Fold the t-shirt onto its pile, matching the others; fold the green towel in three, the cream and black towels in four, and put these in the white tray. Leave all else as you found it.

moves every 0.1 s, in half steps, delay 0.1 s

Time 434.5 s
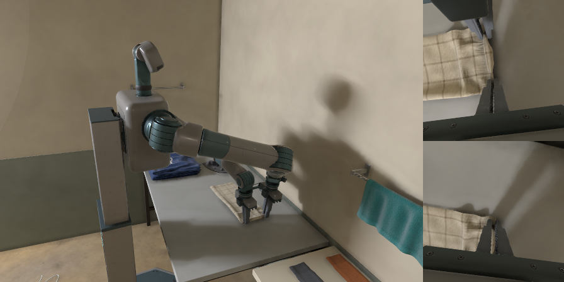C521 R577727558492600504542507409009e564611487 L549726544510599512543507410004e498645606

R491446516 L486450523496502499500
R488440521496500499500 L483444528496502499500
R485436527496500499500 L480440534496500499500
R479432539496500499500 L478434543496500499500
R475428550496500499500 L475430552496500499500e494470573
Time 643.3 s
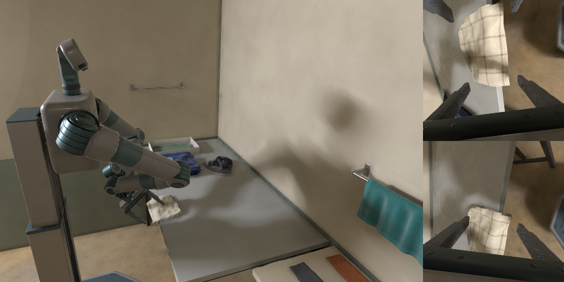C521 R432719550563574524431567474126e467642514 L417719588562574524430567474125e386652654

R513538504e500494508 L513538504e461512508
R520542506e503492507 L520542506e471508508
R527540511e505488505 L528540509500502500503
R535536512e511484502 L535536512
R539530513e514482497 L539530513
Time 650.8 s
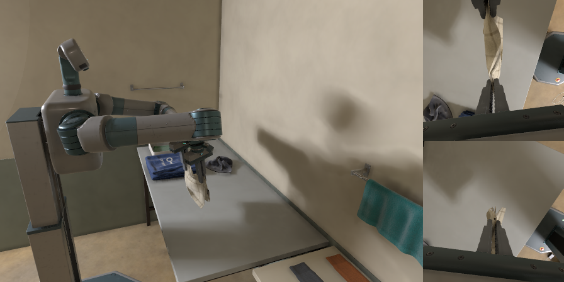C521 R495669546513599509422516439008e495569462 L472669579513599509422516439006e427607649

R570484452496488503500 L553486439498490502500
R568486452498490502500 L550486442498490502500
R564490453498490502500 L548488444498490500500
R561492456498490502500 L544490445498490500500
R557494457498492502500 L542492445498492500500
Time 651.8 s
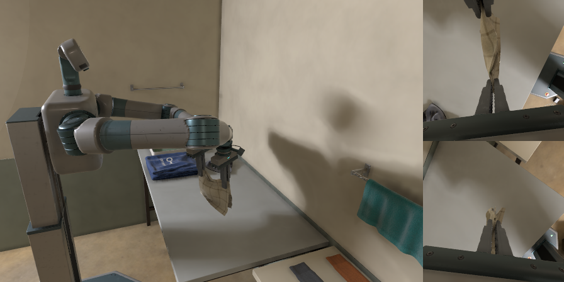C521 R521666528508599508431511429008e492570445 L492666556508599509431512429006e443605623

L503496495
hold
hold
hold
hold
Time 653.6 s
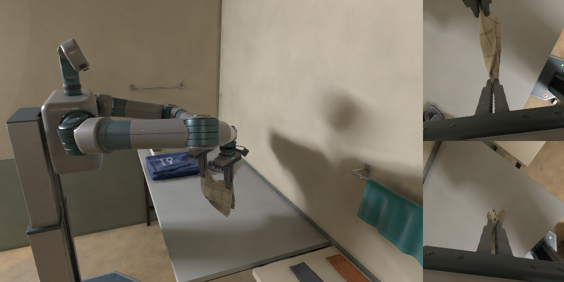C521 R524666527508599508432511428008e493570446 L494666554508599508432511428006e444604621

B510504518
B516507527
B521509535
B525511543
B529513551
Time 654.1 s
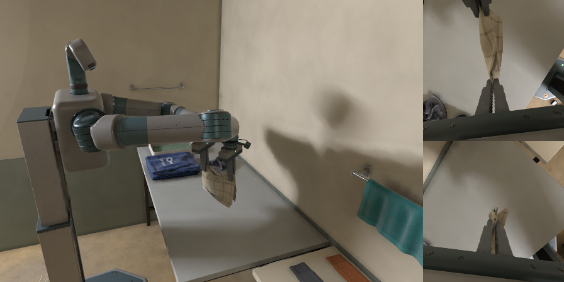C521 R528666549507599509439511422008e503570462 L496666574507599509439511422006e441604633

B533515557
L496496501500500500495 B536517562
B539518568
B541519573
B543521576
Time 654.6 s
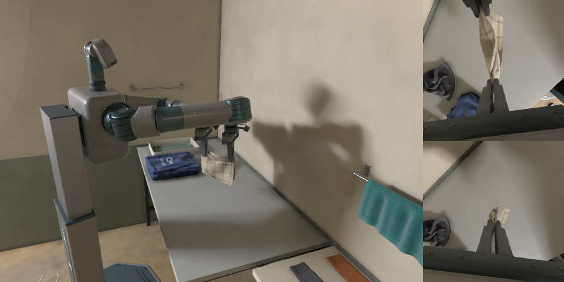C521 R531666606505599510459511410008e525570512 L494666622504599510459511409004e427604665

B544522578
B545522580
L494496499 B546522581
B546522581
B545522580
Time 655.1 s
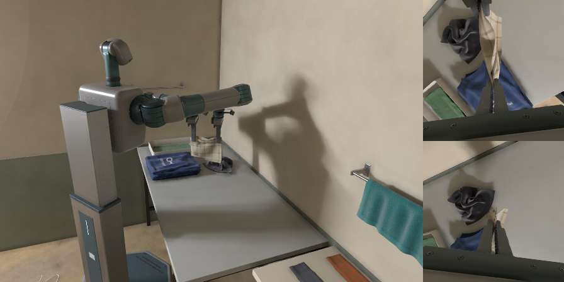C521 R514666677502599511488511401008e537570586 L473666682501599511488511401004e397604702

B543521577
B542520574
B540519570
B537518566
R497496496 B534516560
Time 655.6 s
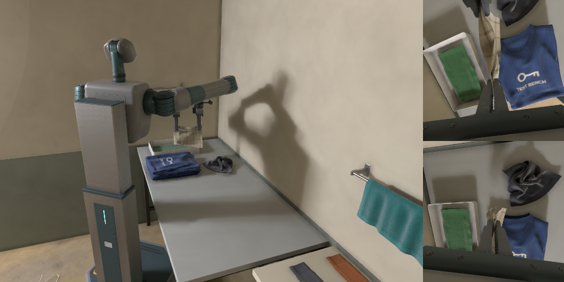C521 R479666736499599511516511402008e527570656 L439666729498599511516511402004e359604728

B530514554
B526512546
B522509539
B518507531
B513505523
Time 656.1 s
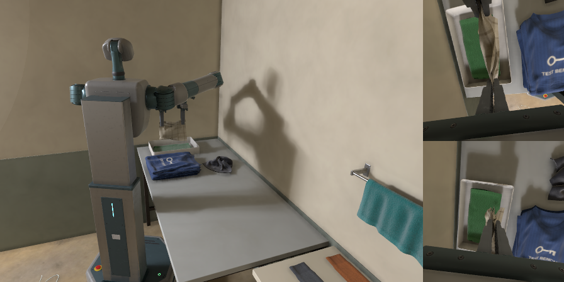C521 R448665768497599510534511406008e508570700 L410666754496599510534511407004e330604738

B508504514
hold
hold
hold
hold
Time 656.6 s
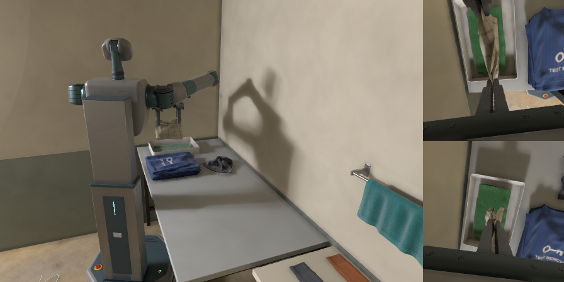C521 R441665773496599510537511408008e503570711 L404665757496599510537511408004e323604740

hold
hold
hold
hold
hold
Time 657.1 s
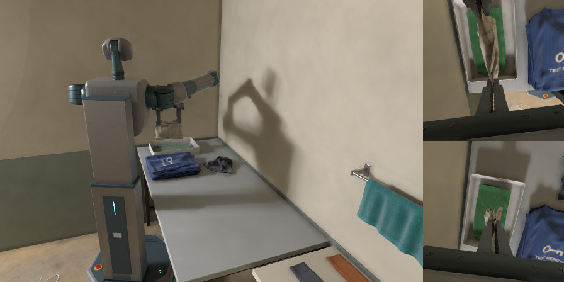C521 R441666773496599510537511408007e502570711 L404666758496599510537511408004e323604740

hold
hold
hold
hold
hold
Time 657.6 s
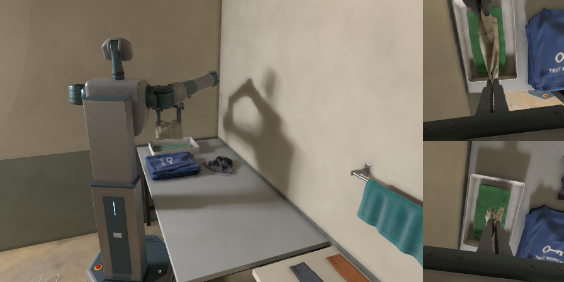C521 R442665773496599510537511408008e503570711 L404666758496599510537511408004e323604740

hold
hold
hold
hold
hold
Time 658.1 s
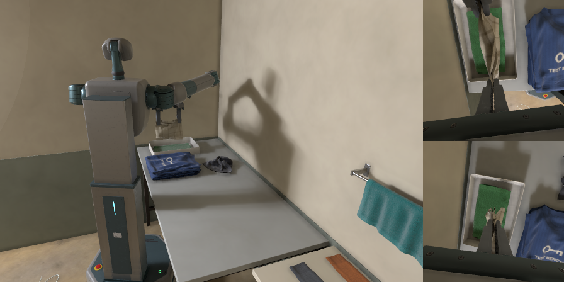C521 R442665773496599510537511408008e503570711 L404666758496599510537511408004e323604740

hold
hold
hold
hold
hold
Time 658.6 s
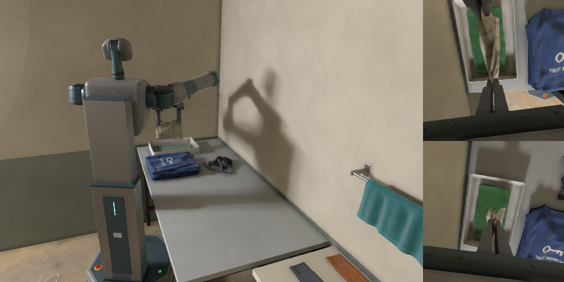C521 R442665773496599510537511408008e503570710 L404666758496599510537511408004e323604740

hold
hold
hold
hold
hold
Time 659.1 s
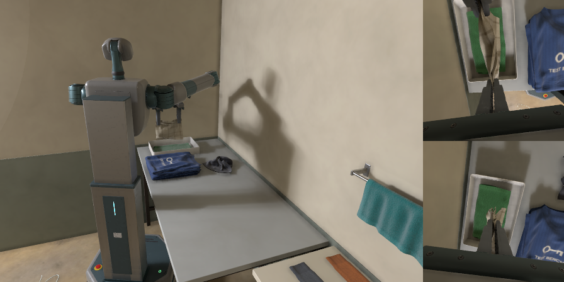C521 R442665773496599510537511408008e503570710 L404666758496599510537511408004e323604740

hold
hold
hold
R495502507504500501500 L495502507504500501500
R493504516507500503500 L491504518507500503500
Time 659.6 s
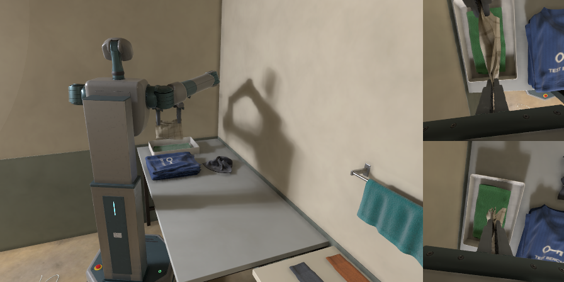C521 R442665773496599510537511408008e503570710 L404666758496599510537511408004e323604740

R490508524509500504500 L489508527509500502500
R489510529511500504500 L490510531511500504500
R488514531511500504500 L488514533513500504500
R488516533513500506500 L488516535513500504500
R488518535515500505500 L487518537515502505500
